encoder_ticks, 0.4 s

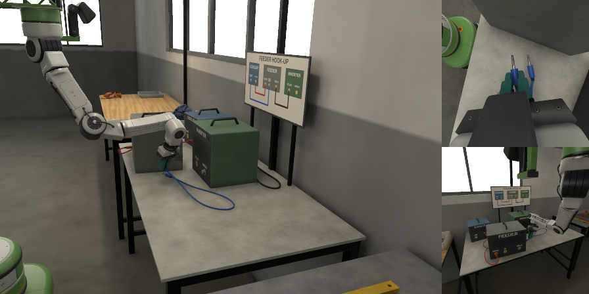R joints -127 -34 114 80 56 -101 -102, 788 -77 67, -20 39 -90, 89 46 0, 14. Torso joints 601. Base. Camera 492 -1631 655, 34 89 -29, 94 -35 3
598,1662,3349,2954,2686,900,884,14,601,0,0,2048

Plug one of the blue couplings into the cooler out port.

609,1668,3348,2974,2682,898,894,0,600,0,0,2048
